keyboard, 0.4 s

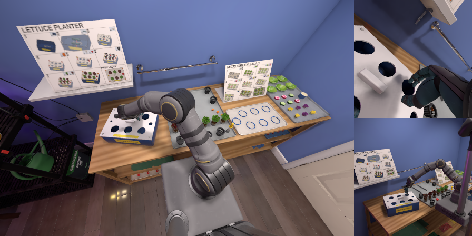R -238 622 451, 0 100 1, 15 -1 99, 31, tips 13 17 105, 20 61 106, 6 61 105. Base. Head -13 55. Camera 1521, 0 82 58, 100 0 0

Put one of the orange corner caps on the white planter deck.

> d93 f10 w23 e8 j1
